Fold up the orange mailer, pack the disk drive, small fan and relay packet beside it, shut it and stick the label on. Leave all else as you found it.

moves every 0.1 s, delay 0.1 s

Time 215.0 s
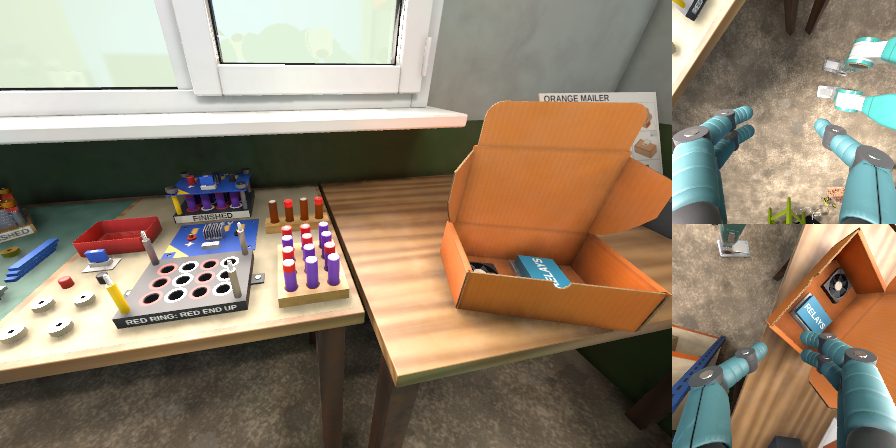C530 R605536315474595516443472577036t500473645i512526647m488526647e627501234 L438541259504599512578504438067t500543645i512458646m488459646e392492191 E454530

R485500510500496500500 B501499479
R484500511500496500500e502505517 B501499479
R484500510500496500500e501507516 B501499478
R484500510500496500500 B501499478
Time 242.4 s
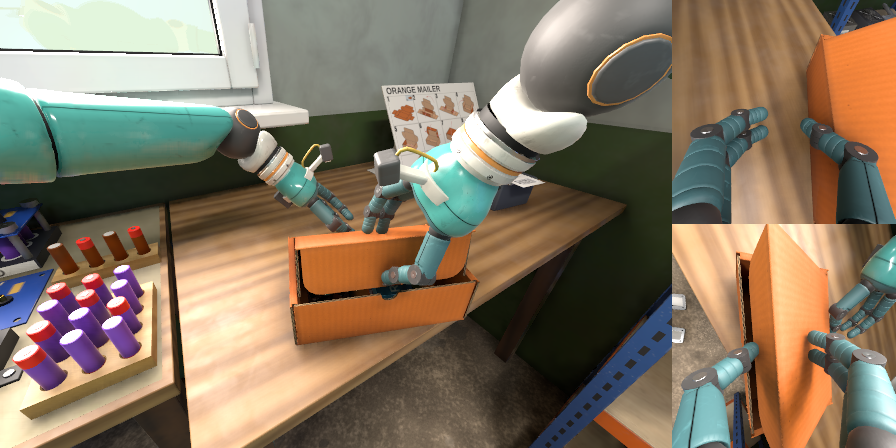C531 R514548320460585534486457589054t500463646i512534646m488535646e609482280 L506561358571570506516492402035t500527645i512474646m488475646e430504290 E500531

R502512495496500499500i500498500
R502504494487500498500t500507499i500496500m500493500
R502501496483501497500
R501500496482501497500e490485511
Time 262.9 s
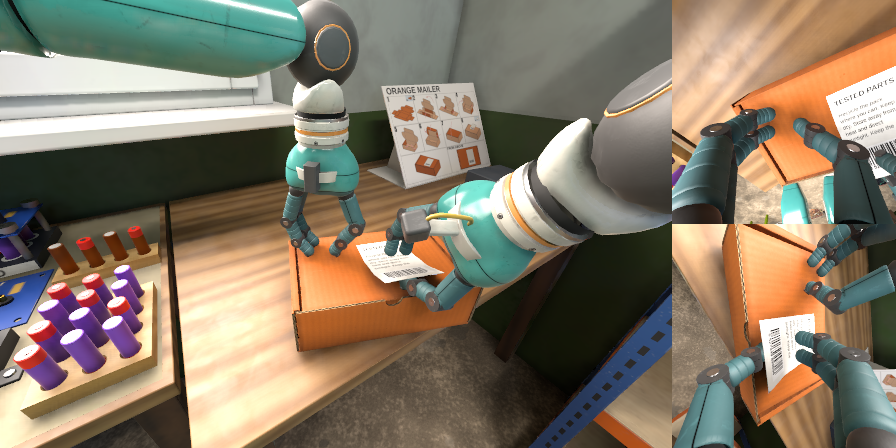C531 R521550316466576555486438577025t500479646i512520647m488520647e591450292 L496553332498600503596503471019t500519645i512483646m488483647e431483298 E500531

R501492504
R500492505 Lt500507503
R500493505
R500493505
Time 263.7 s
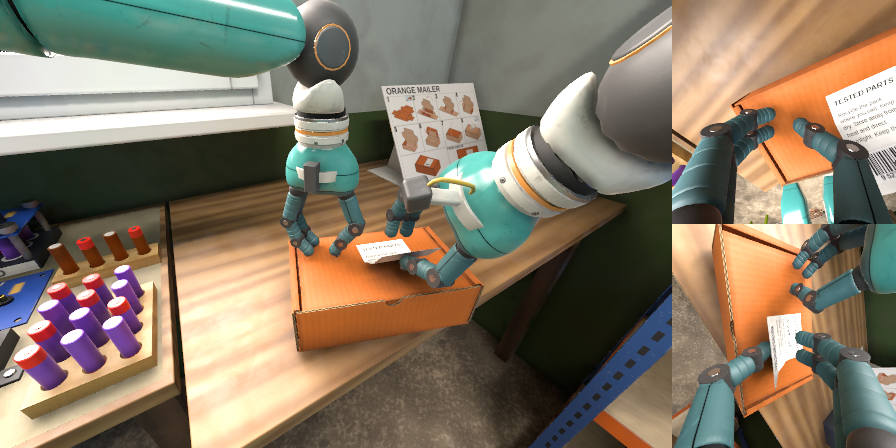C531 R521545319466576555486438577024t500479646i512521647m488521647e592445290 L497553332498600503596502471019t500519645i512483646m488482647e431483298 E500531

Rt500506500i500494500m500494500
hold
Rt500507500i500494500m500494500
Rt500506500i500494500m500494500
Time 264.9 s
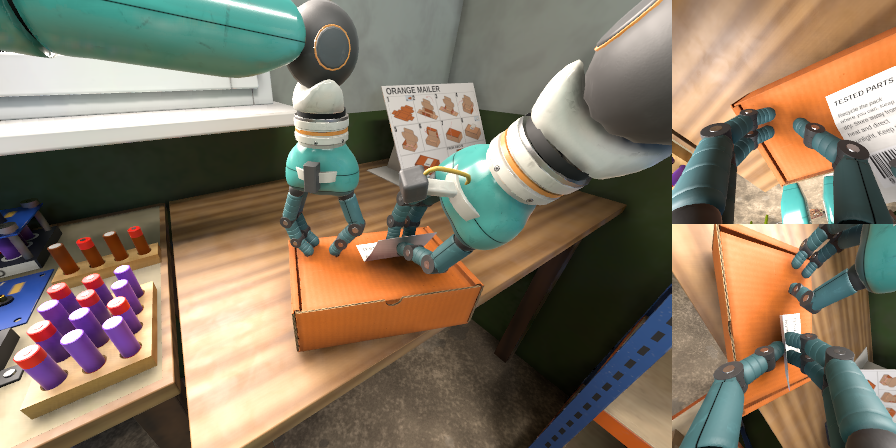C531 R520544320467579551485442580000t500493645i512507646m488507646e590443290 L496553332498600503596502471019t500519645i512483646m488482647e431484298 E500531

R499494507494500499500e495487498
R499495504496500500500
R498495504497500500500 Lt500506503
R499497503
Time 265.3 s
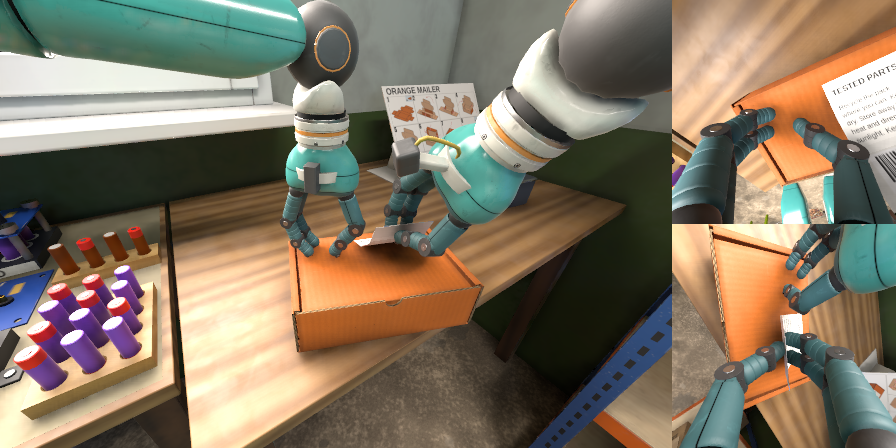C531 R520542323467583545485448584000t500494645i512507646m488507646e589438289 L496554332498600503596503471019t500519645i512483646m488482647e431484298 E500531

R500497502499500500500 Lm500501500
R501499501499500500500
hold
hold
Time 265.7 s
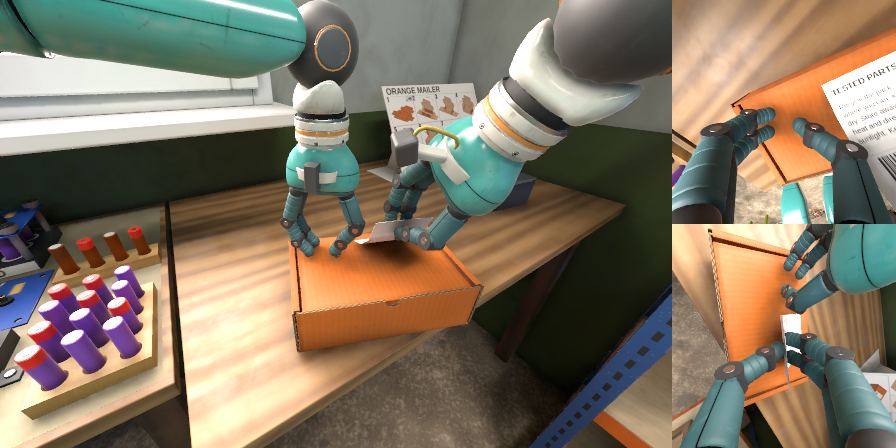C531 R520541323467584544485450585000t500494645i512507646m488507646e587435289 L497553332498600503596502471019t500518645i512483646m488482647e431484298 E500531

R501508498502502500500
R502514496504503500500 L500505500
R503517495504503500500 L501498502t500506502
R502515496504502501500 L503491504
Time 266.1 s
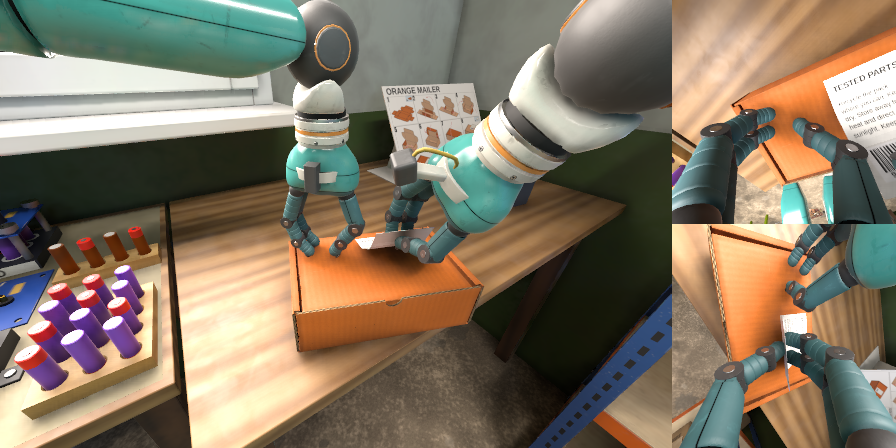C531 R521545322469582547487447584000t500494645i512507646m488507646e589440290 L496553332498600503596503471019t500519646i512483646m488483647e431483298 E500531

R502514496504501501500 L510489508499500500500
R502513496e502516502 L517492511498500500500t500497499
R502513497501500500500e499512503 L522497513497500500500t500495498
R501511498 L526498514497501500500
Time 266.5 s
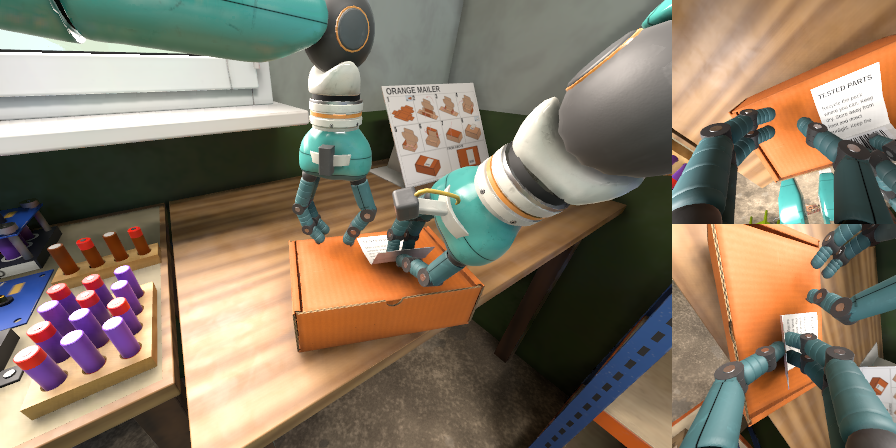C531 R521550321469580551489443582000t500494645i512507646m488507646e591449291 L502550335498600501596502471023t500523647i512483646m488483647e436482298 E500531

R501507499 L529501509497501499500
L530500503
L529502499499500500500e534497495
L527502497
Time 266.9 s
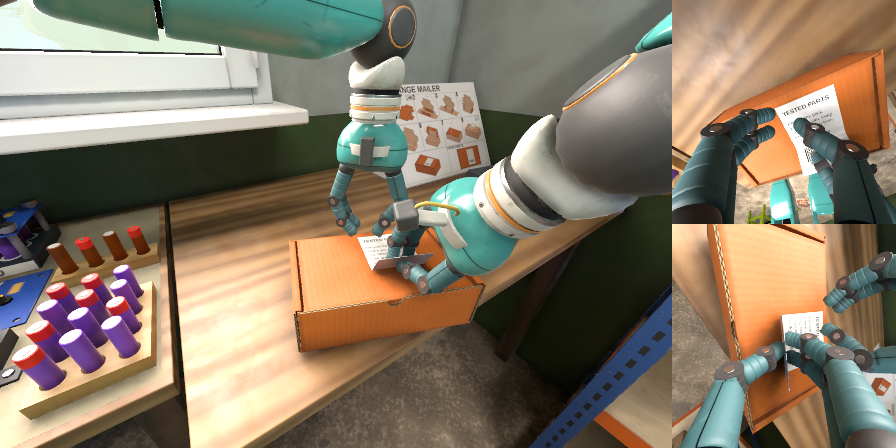C531 R521552320469580552489443581000t500494645i512507646m488507646e591451291 L514549338499600497596500470019t500519646i512483646m488483647e452481298 E500531

L517502498
hold
hold
hold
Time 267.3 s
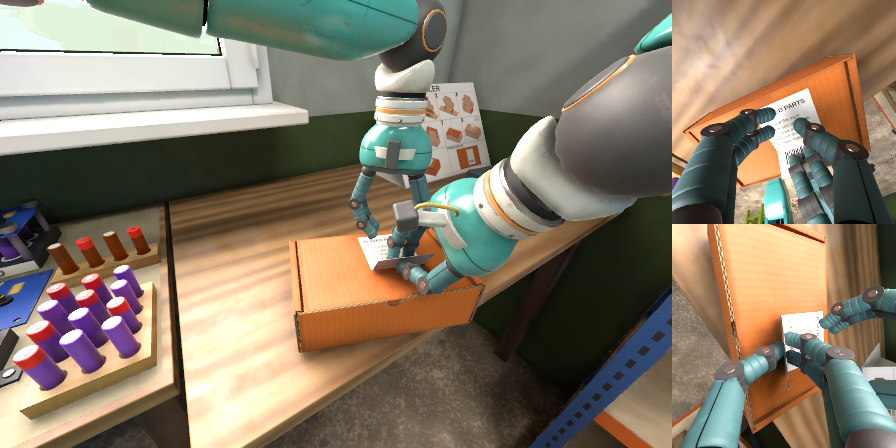C531 R521552320469580552489443581000t500494645i512507646m488507646e591451291 L520550337498600497595500470019t500519646i512483646m488483647e460481296 E500531

L501505499
L503510499500499500500
L503512499
Rt500505497i500496498m500495498 L503511498
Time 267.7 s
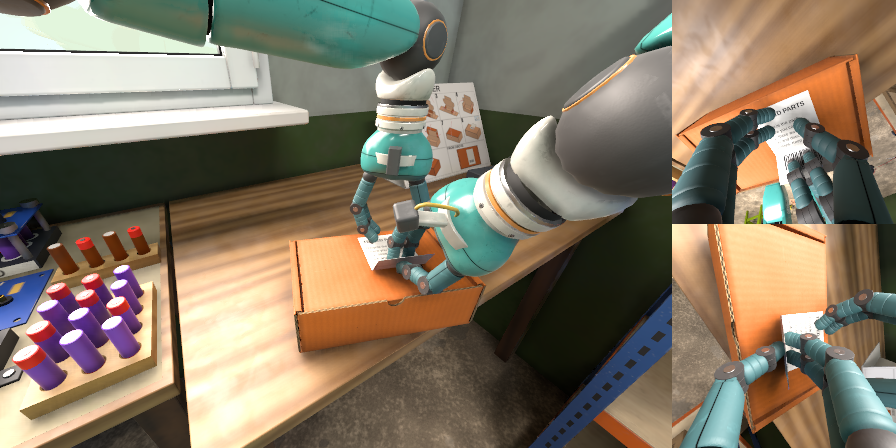C531 R521552320469580552489443581000t500494645i512507646m488507646e591451291 L521552337499600497596500471019t500519646i512483646m488483647e461482296 E500531

R500499502t500502499i500499499m500498499
R499498503t500499500i500501500m500501500 L501506499i500500501
R499498503t500498500i500502500m500502500
Rt500497500i500503500m500504500
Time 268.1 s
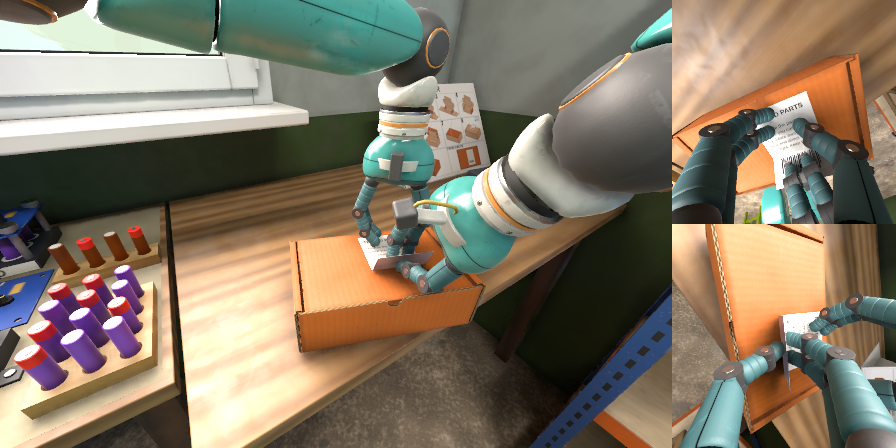C531 R521552321469580551489443582000t500493645i512508646m488508646e591451292 L521553337498600497596501471019t500518645i512482646m488483647e462483295 E500531

R500499500498500500500t500496500i500505500m500505500
R500500498495500499500t500491500i500506500m500505500 Li500501502
R500500497493500499500t500491500 Lt500501501
R500500496493500499500t500493499m500503500
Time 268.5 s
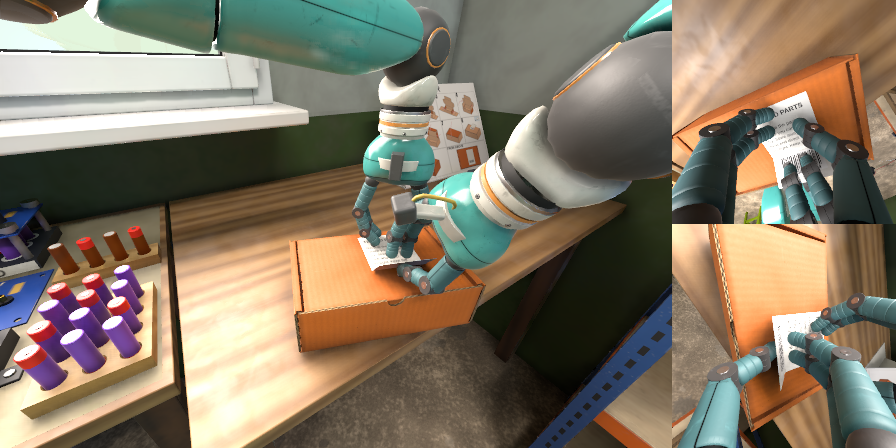C531 R521552321470582548489447584010t500486646i512513646m488513646e590449292 L521553337498600497596501471019t500518645i512482646m488483647e462483295 E500531

Rt500495499 Lt500501501
Rt500496500
hold
Lt500502500i500499502
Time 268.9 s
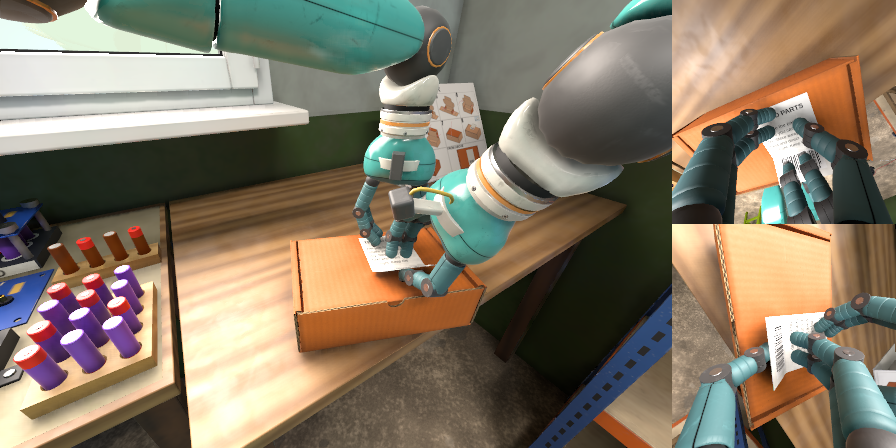C531 R521552320470585544488451586015t500483645i512515646m488515646e588446292 L521553337498600497596501471018t500518646i512483646m488483647e462483295 E500531

R501500497498500501500t500497501
R503500496496500505500
R504501495494500510500t500498501 Li500498502
R505501494493499513500 Li500497502
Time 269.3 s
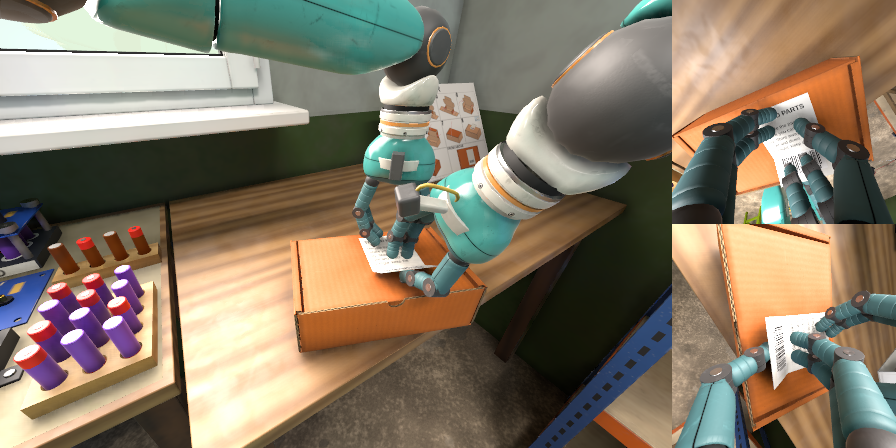C531 R522552320466584541491453588015t500483645i512515646m488515646e590447291 L521553337498600497596501471019t500520645i512484646m488483647e462483295 E500531

R505501493494499513500t500498501 Li500496502
R504501494497500508500
Li500495502
Lt500500501
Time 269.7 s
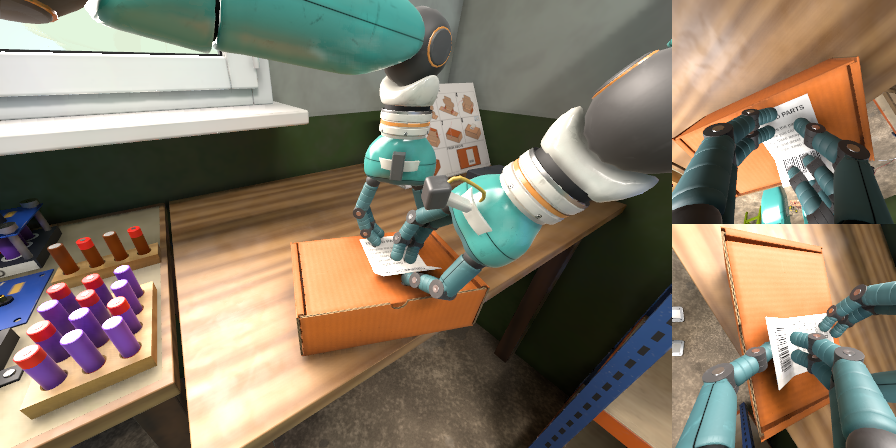C531 R522552318454581536496457590014t500484645i512515646m488515646e601451286 L521553337498600497596501471019t500520645i512485646m488483647e462483295 E500531

Li500494503
R500500498499500501500 Li500493503
R501501497497500503500
R502501497497500505500 Li500493503
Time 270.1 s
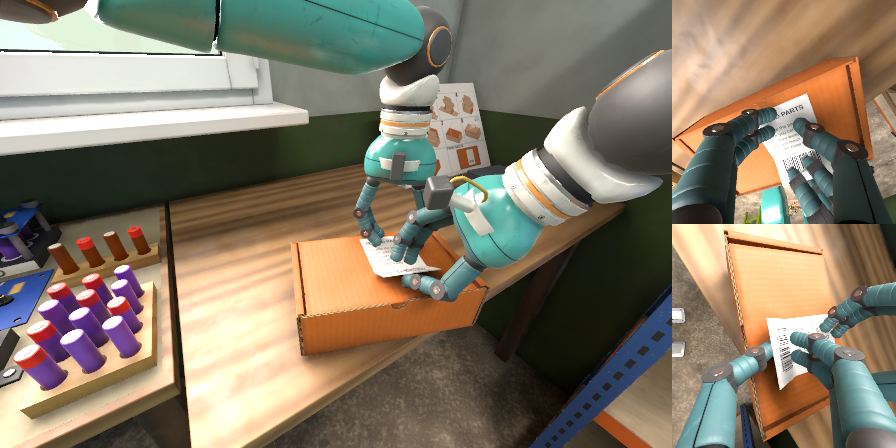C531 R522552317453581536497458591016t500482646i512515646m488515646e601452286 L522553337499600497596500471018t500519646i512484646m488483647e462483295 E500531

R503501498498500506500t500501500
R503501498498500507500 Li500492503
R502502497498499507500
R502502497499500507500t500501500 Lt500501500i500491503
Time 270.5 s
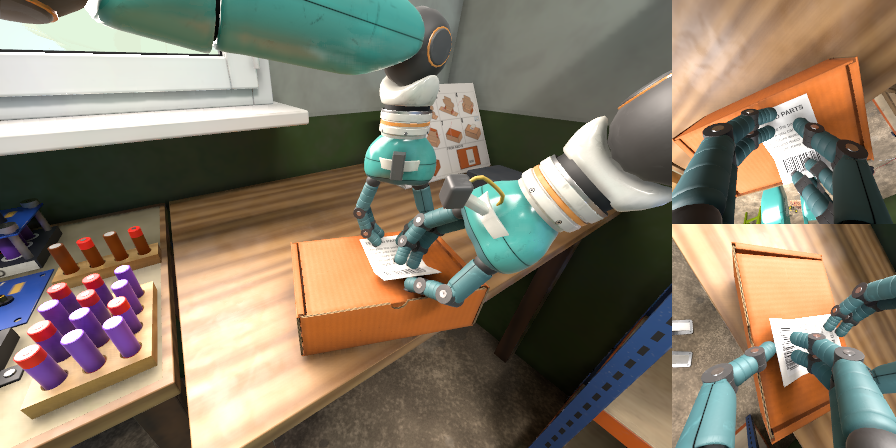C531 R523552316445577533500461592015t500483646i512515646m488515646e607455283 L522553337499600497596500471018t500519646i512484646m488483647e462483295 E500531

R502501498499500507500
R503501497499500507500
R503501497499500506500 Li500490503
R502501496499500505500
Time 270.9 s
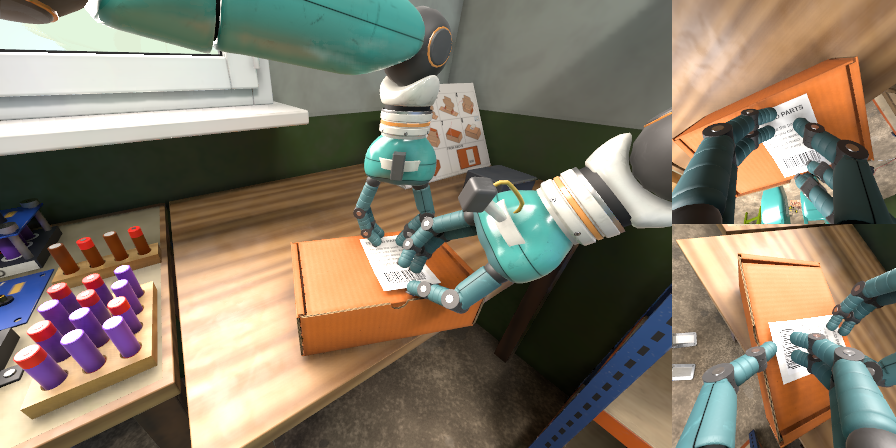C531 R524553314438572531504463593014t500483646i512515646m488515646e613460278 L522553337499600497596500471018t500519646i512484646m488483647e462483295 E500531

hold
Li500489503
Lt500501500
hold
R501500500t500497500i500503501m500503501 L498505500
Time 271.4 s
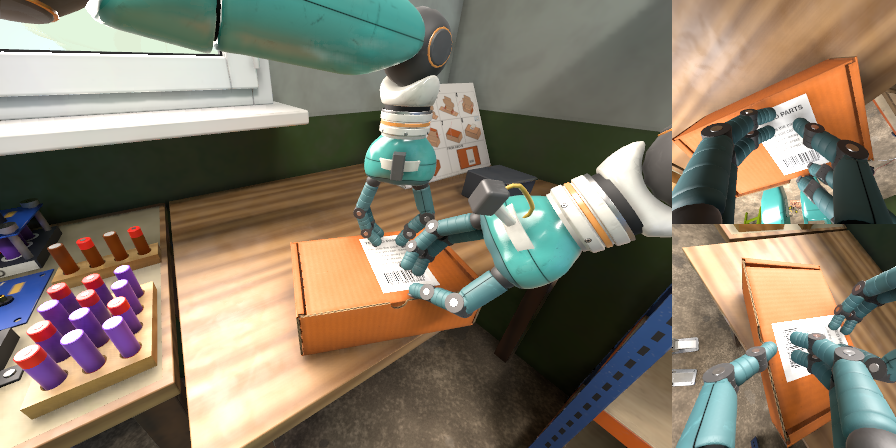C531 R524552313435570531505464593014t500484646i512515646m488515646e616463276 L522553337499600497596500471019t500519645i512483646m488483647e462483295 E500531

R505494496 L498499500i500489504
R511488493t500495499i500504500m500504500 L498492500
R515486493500500499500t500496500i500504500m500504500 L501493497503500500500
R517488495499499498500i500504500 L503500493506501501500i500503499
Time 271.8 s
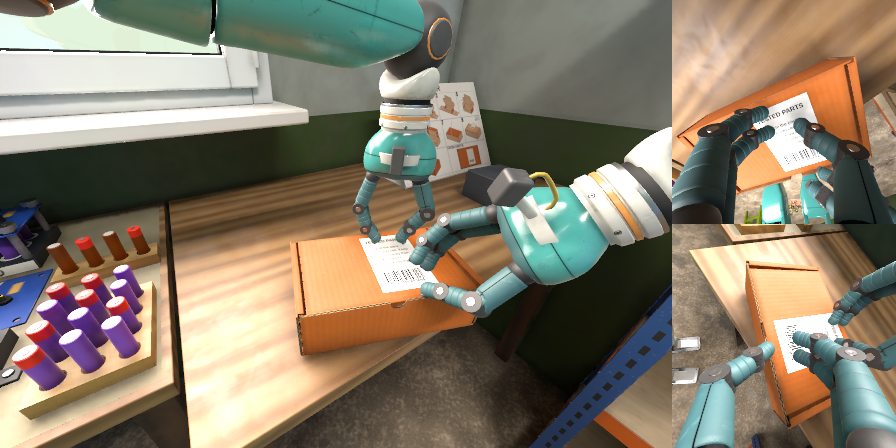C531 R527549311435570531505464593021t500480645i512518647m488518647e618460273 L521551337499600498596501471024t500519645i512474650m488483647e462482295 E500531

R520490497499498497500t500496500i500505500m500505500 L502509494505501501500t500499500i500508497
R522491498499498497500t500496500i500504500 L501512498i500508497
R523493499498498496500t500495500i500505500m500505500 L500508500i500505498
R523494499498497496500 L500504500i500504499
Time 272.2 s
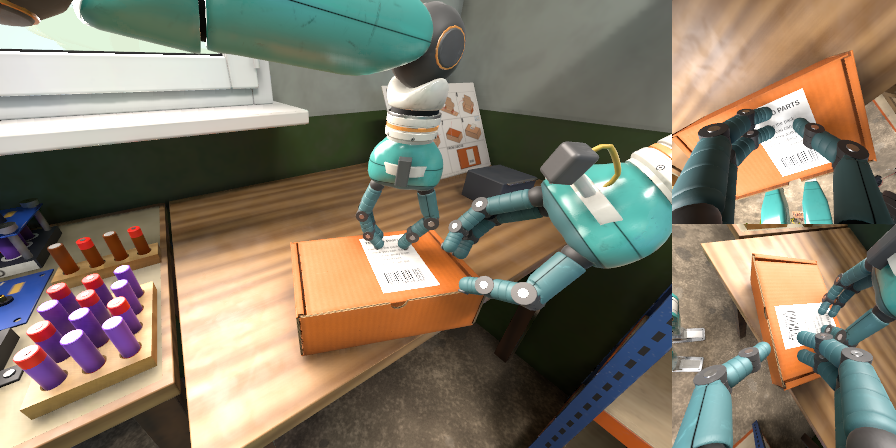C531 R536545310438573529502465593030t500476645i512523647m488523647e620450269 L522553335498600504595503470020t500518645i512480647m488483647e459483296 E500531

R524493500498498496500t500495500i500506500m500505500 L499497500t500501501
R523493500498498496500i500504500 L499491499t500502501
R519494500499498497500t500494500i500506500m500506500 L501490494
R515495500499498497500t500496500e500488494 L503496487i500500501
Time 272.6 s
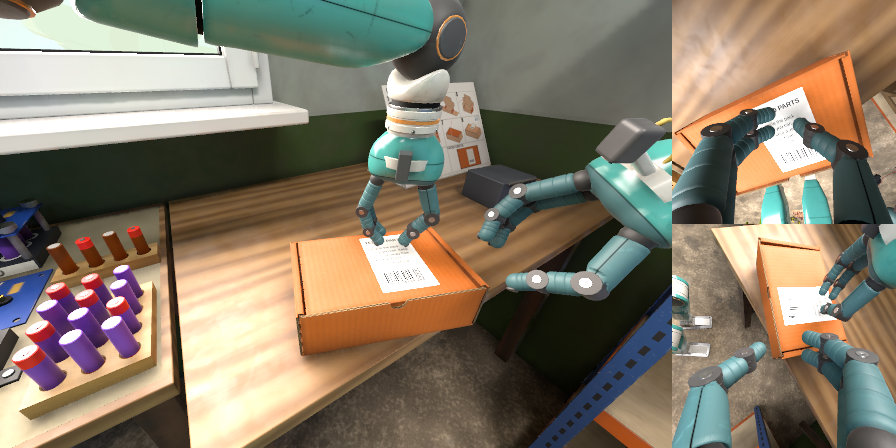C531 R547541309441577525496467594040t500471645i512528647m488528647e618439267 L522551335498600504595503470019t500519646i512483646m488483647e459482296 E500531

R513496500e503494493 L503500483
R516496500499499497500t500496500i500504500m500504500e506496489 L503502484e495498501
R520495499499498496500e510497485 L502505486
R524493499498498496500t500495500i500505500m500505500e511497482 L502507489i500500499
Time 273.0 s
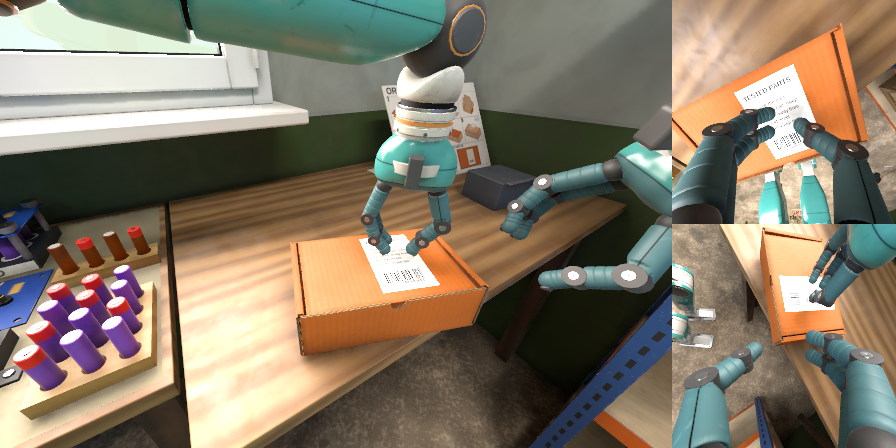C531 R553539309444580523493468594049t500466645i512533647m488532647e620435263 L523551328498600504595503470020t500519646i512482647m488483647e456482297 E500531

R525493499498498496500t500496500i500504500m500504500e511499482 L501512494
R524493499498498496500t500494500i500506500m500506500e510500483 L501510498
R524494500499498496500e509501484 L500506500
R518495500499498497500t500497500e506499488 L499501500
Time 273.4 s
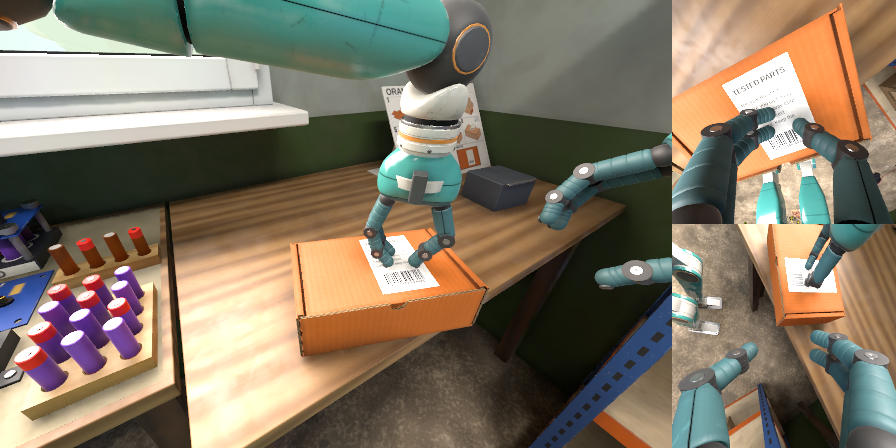C531 R564537309448583519489471595060t500461645i512538647m488538647e624435255 L524554326498600504595503470018t500518645i512483646m488483647e456483296 E500531

R509498500499499498500e503499494 L499493500
L500490494
L503492484
L504499477
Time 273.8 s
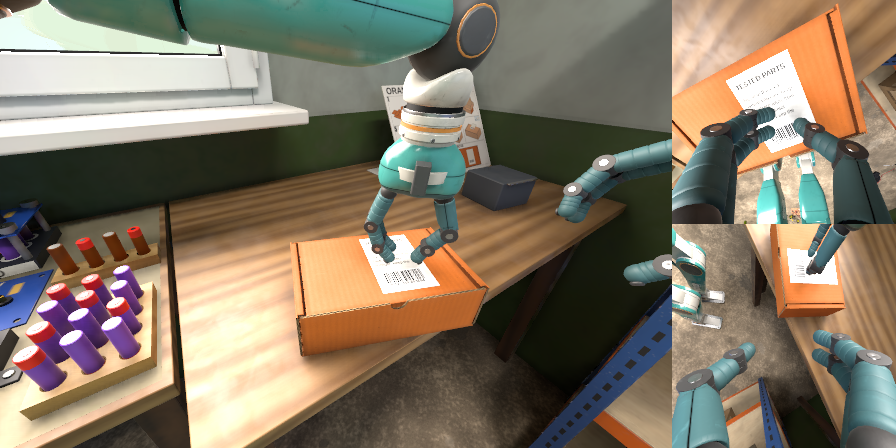C531 R568535309450585518487472595064t500459645i512540647m488540647e626435251 L524551324498600504595503470020t500519646i512482646m488483647e455482297 E500531

L503504481
L502508488
L501512495
L500510499
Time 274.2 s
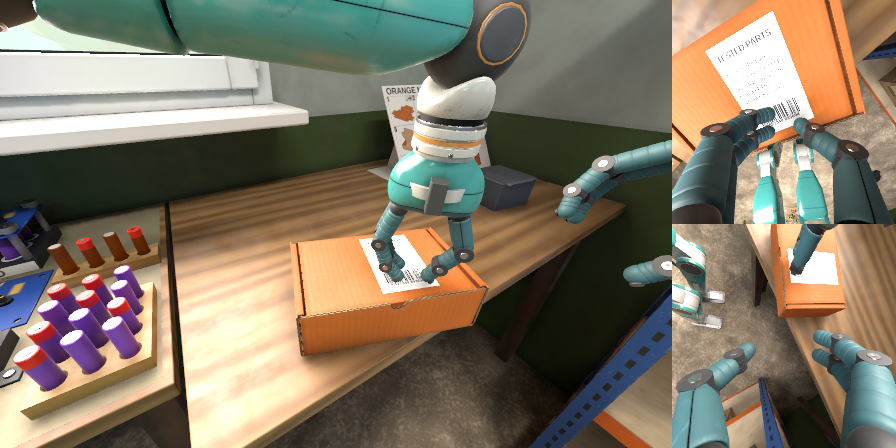C531 R568535309450585518486472595064t500459645i512540647m488540647e626435252 L525553317498600504595503470020t500519646i512482646m488483647e454483297 E500531

L500505500
R500501500 L499501500
L499493500
L499483500t500503500i500497500m500497500
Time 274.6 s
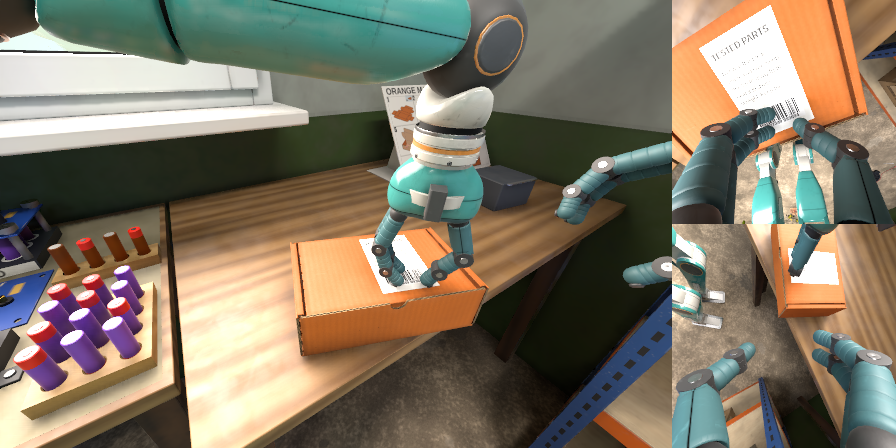C531 R568536309450585518486472595064t500459645i512540647m488540647e626435252 L525554317498600503595503470019t500519645i512482646m488483647e454485296 E500531

L498473500
L491474497t500504500i500495500m500495500
L481480494
L472486491t500505500i500495500m500495500e470490505
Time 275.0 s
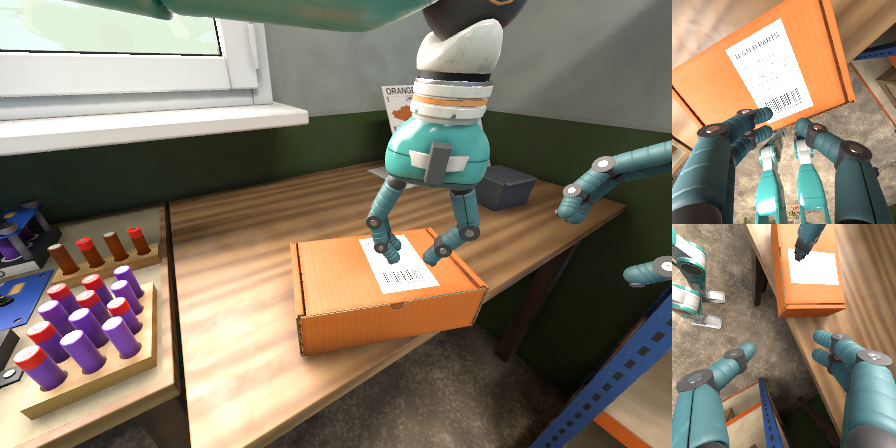C531 R568535309450585518486472595064t500459645i512540647m488540647e626435252 L522544316498600504595503470026t500522645i512479646m488479647e452480298 E500531

L468488490
L468489490t500505500i500495500m500494500
L468489489t500504500m500496500
L468489489t500505500i500494500m500494500
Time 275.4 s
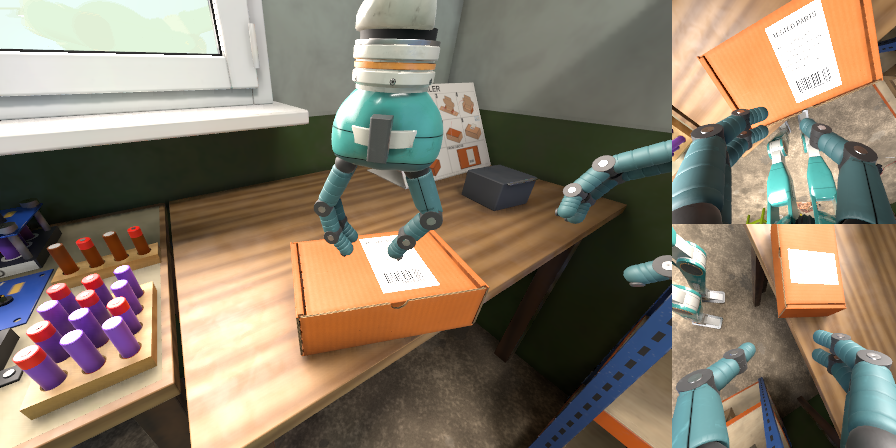C531 R568535309450585518486472595064t500459645i512540647m488540647e626434252 L509538312498600504595503470036t500527645i512474646m488474647e437476299 E500531

L467489490t500504500i500496500m500496500
L467489490t500505500i500494500m500495500
L468489489t500504500i500496500m500496500
L469489489t500505500i500495500m500495500e469490492
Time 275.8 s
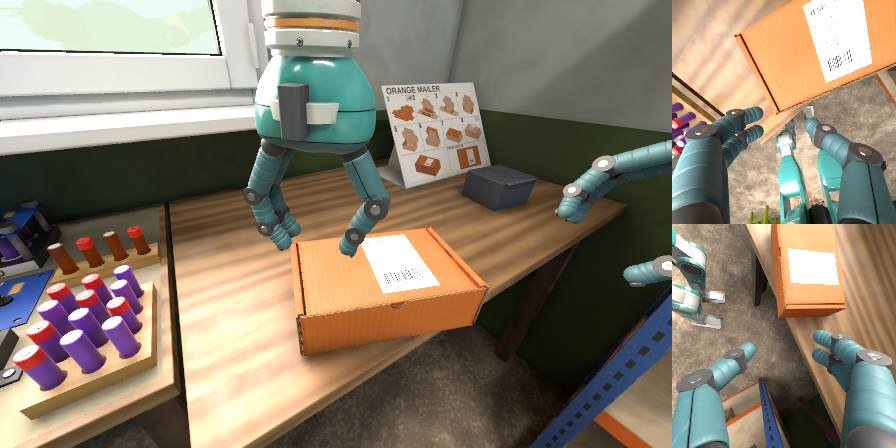C531 R568535309450585518486472595064t500459645i512540647m488540647e626435252 L494533307498600504595503470047t500532645i512468646m488469647e423474298 E500531

L469490490t500504500e470489491
L477492493
L489497496
hold
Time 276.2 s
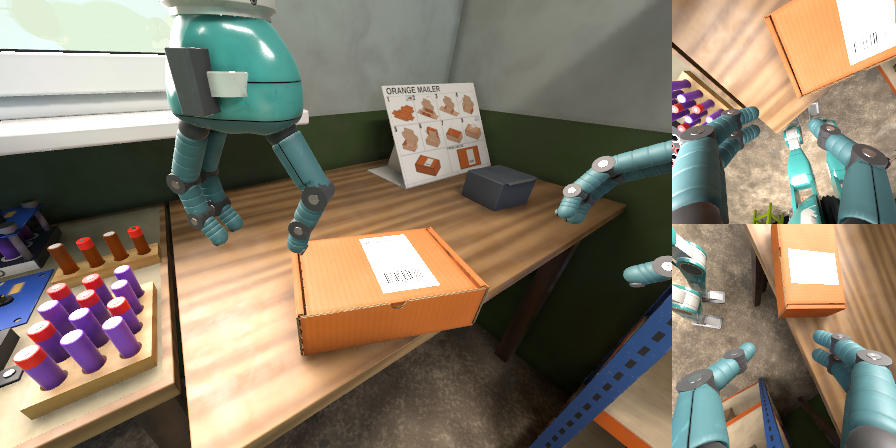C531 R568535309450585518486472595064t500459645i512540647m488540647e626435252 L483529304498600504595503470055t500537645i512465646m488465647e410470294 E500531

hold
hold
hold
hold
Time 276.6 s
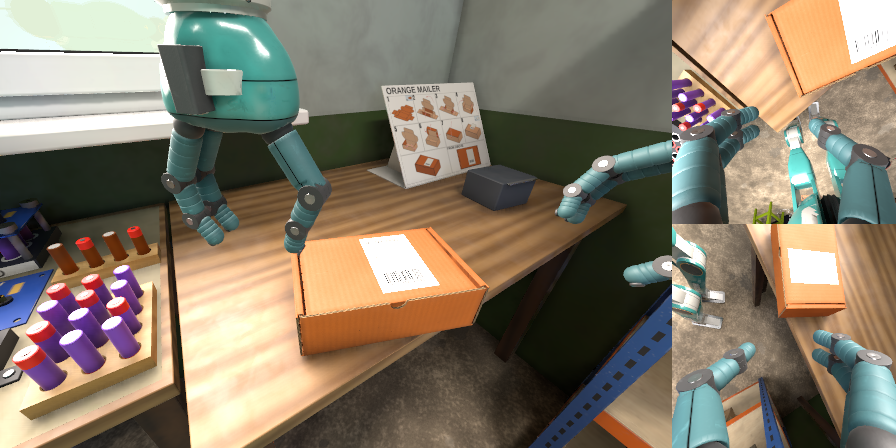C531 R568535309450585518486472595064t500459645i512540647m488540647e626434252 L483529304498600504595503470055t500537645i512465646m488465647e410470294 E500531

hold
hold
hold
hold
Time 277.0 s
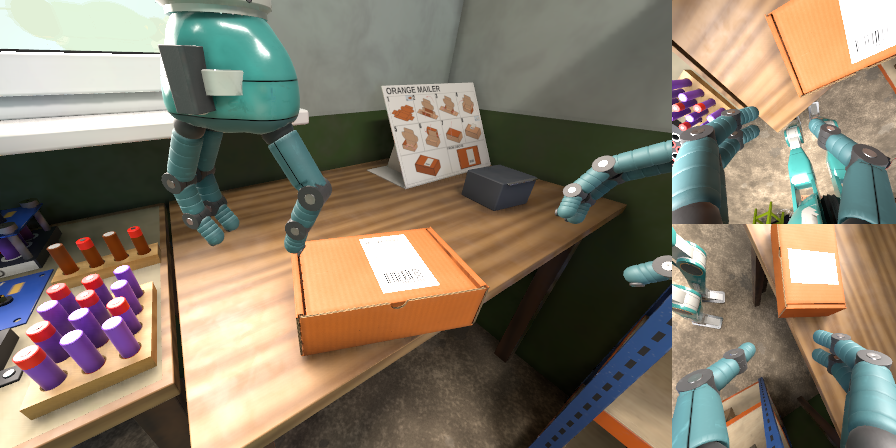C531 R568535309450585518486472595064t500459645i512540647m488540647e626434252 L483529304498600504595503470055t500537645i512465646m488465647e410470294 E500531

hold
hold
hold
hold
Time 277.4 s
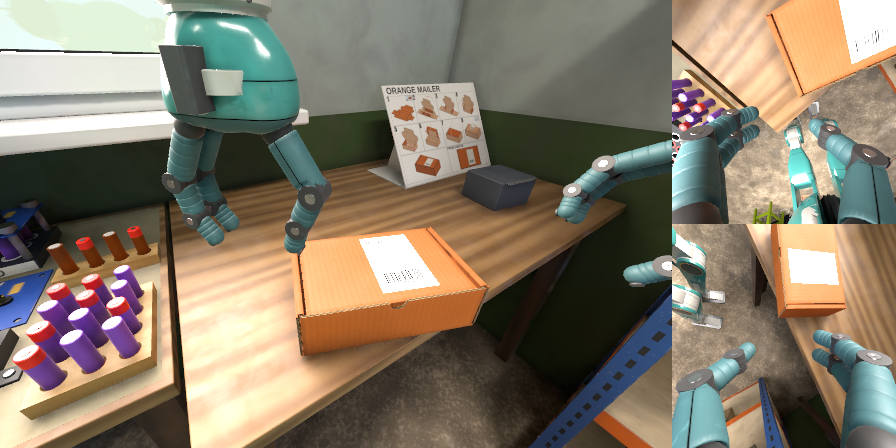C531 R568535309450585518486472595064t500459645i512540647m488540647e626434252 L483529304498600504595503470055t500537645i512465646m488465647e410470294 E500531

done
